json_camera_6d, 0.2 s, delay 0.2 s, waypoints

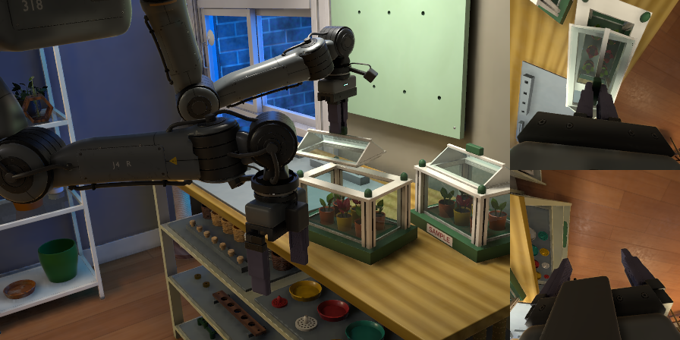R 40 153 861, 7 94 32, -59 30 -75, 94. L 206 -106 1390, 7 94 32, -70 28 -66, 13. Base. Camera 643, -7 -94 -32
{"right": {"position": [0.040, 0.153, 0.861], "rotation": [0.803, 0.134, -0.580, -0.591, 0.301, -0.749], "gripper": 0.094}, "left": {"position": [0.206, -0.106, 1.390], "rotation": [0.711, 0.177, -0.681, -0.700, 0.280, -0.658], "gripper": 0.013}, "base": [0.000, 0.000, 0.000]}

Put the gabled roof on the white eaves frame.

{"right": {"position": [0.040, 0.153, 0.861], "rotation": [0.803, 0.134, -0.580, -0.591, 0.302, -0.748], "gripper": 0.094}, "left": {"position": [0.230, -0.073, 1.363], "rotation": [0.665, 0.195, -0.721, -0.744, 0.268, -0.613], "gripper": 0.000}, "base": [0.000, 0.000, 0.000]}
